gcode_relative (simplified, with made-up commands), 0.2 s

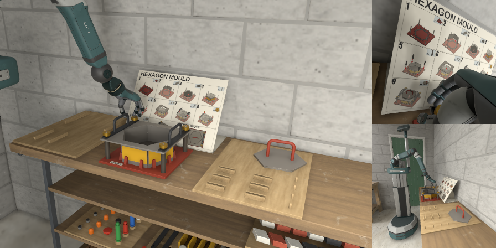R 237 586 120, -19 15 -97, 60 80 1, 25, tips 21 30 124, 21 68 125, 4 71 126. Base. Camera 986 -433 553, -41 84 -35, 90 44 3

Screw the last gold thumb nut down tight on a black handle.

G91 G1 X9.2 Y-14.5 Z0.6 A-0.3 B0.0 C-1.4 S27.2
M100 (thumb) -3.2 -2.1 1.0
M100 (base) 0.0 0.0 0.1
